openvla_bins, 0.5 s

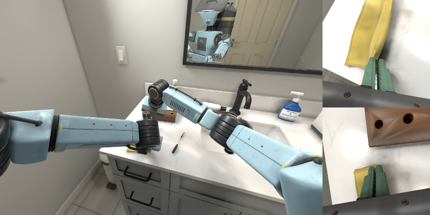R -52 61 708, -21 64 74, 97 25 5, 2. L -70 153 559, -15 39 91, 97 24 6, 6. Camera 470, 0 -85 -53

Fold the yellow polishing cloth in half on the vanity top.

151 139 132 129 126 131 52 151 139 132 129 126 132 51
